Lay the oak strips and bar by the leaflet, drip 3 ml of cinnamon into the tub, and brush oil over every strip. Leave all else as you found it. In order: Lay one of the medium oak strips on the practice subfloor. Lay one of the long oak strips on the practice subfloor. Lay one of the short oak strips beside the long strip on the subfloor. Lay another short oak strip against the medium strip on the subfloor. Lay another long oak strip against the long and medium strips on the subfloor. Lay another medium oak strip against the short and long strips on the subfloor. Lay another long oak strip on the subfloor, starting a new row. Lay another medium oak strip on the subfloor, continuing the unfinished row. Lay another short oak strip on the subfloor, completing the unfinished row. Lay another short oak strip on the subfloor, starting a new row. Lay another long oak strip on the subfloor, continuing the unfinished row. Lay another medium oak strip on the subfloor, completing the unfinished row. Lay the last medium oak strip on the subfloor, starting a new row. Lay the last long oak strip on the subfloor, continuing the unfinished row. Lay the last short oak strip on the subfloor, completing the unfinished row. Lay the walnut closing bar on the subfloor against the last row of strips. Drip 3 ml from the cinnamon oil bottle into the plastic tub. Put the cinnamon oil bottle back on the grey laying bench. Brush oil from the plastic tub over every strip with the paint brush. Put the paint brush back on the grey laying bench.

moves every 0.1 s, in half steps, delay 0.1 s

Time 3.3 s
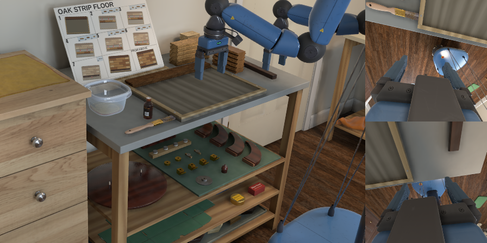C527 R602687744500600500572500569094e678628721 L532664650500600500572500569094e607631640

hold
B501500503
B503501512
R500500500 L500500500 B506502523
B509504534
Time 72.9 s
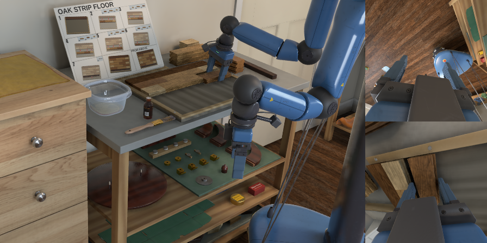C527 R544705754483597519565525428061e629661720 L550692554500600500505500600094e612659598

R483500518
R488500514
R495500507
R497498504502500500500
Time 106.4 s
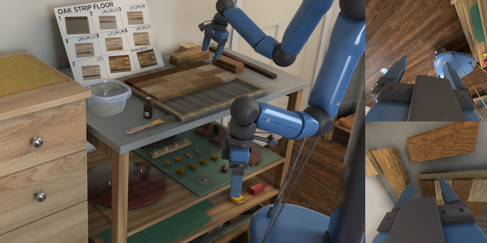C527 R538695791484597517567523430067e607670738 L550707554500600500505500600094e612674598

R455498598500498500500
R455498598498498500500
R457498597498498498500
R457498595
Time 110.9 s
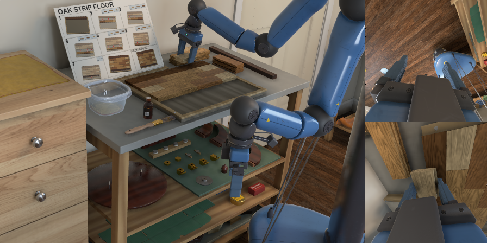C527 R513696773487598514569519430056e590663737 L550707554500600500505500600094e612674598

R493500390
R493500390
R492502392
R493502390
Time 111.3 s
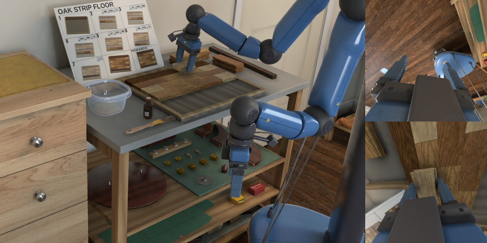C527 R511696748487598514568519429056e593666727 L550707554500600500505500600094e612674598

R493502390
R490500391
R490500391498502500500
R492500392
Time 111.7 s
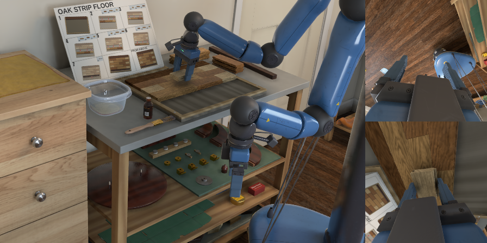C527 R509697724487598514568519429056e593666718 L550707554500600500505500600094e612674598

R493502390
R493500390
R492500392
R494502396500502500500
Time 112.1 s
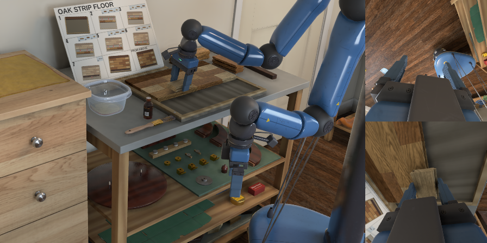C527 R508697699488598514567519429056e590664709 L550707554500600500505500600094e612674598

R494510420
R495518451
R498514475
R499504492
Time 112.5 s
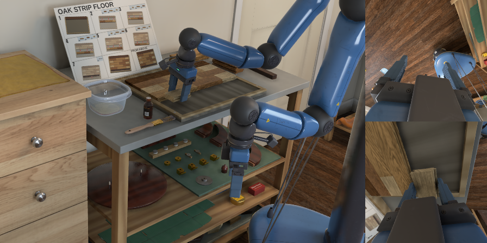C527 R507700684488598515567519428056e587661702 L550707554500600500505500600094e612674598

R500500498
hold
hold
hold
R496510499
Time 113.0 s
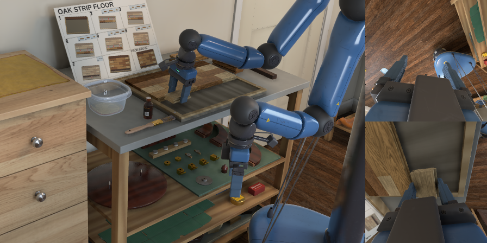C527 R507701683488598514567519428056e587661701 L550707554500600500505500600094e612674598

R492520499
R492524499
R494520497
R495512495
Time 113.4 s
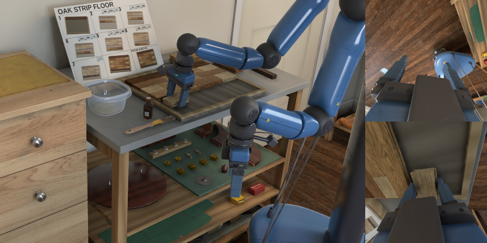C527 R505705683488598514567518428056e586661701 L550707554500600500505500600094e612674598

R495506493500500502510
R497502495500500500505
hold
hold
